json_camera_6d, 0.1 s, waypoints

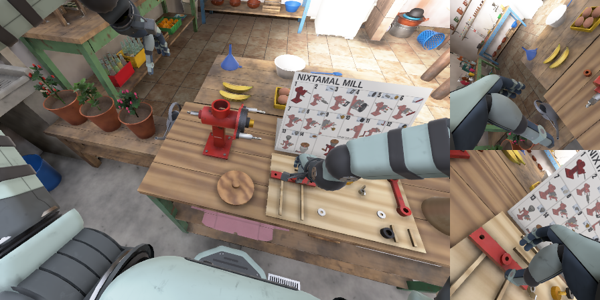R 245 77 595, 0 57 82, 25 -79 55, 45, tips 13 10 104, 20 68 105, 6 68 105, -8 34 55. L -184 -247 493, 0 58 82, -23 80 -56, 81, tips 13 10 103, 18 -89 104, 3 -89 105, -11 -90 102. Base. Camera 607, 0 -58 -82
{"right": {"position": [0.245, 0.077, 0.595], "rotation": [-0.969, -0.200, 0.142, 0.246, -0.795, 0.555], "gripper": 0.045, "thumb": [0.013, 0.010, 0.104], "index": [0.020, 0.068, 0.105], "middle": [0.006, 0.068, 0.105], "ring": [-0.008, 0.034, 0.055]}, "left": {"position": [-0.184, -0.247, 0.493], "rotation": [0.973, 0.187, -0.134, -0.230, 0.797, -0.559], "gripper": 0.081, "thumb": [0.013, 0.010, 0.103], "index": [0.018, -0.089, 0.104], "middle": [0.003, -0.089, 0.105], "ring": [-0.011, -0.090, 0.102]}, "base": [0.000, 0.000, 0.000]}

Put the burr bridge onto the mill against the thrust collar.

{"right": {"position": [0.247, 0.093, 0.624], "rotation": [-0.967, -0.211, 0.144, 0.255, -0.786, 0.563], "gripper": 0.045, "thumb": [0.013, 0.010, 0.104], "index": [0.020, 0.067, 0.105], "middle": [0.005, 0.067, 0.105], "ring": [-0.008, 0.034, 0.055]}, "left": {"position": [-0.184, -0.248, 0.494], "rotation": [0.973, 0.187, -0.134, -0.230, 0.797, -0.559], "gripper": 0.081, "thumb": [0.013, 0.010, 0.103], "index": [0.018, -0.089, 0.104], "middle": [0.003, -0.089, 0.105], "ring": [-0.011, -0.090, 0.102]}, "base": [0.000, 0.000, -0.001]}
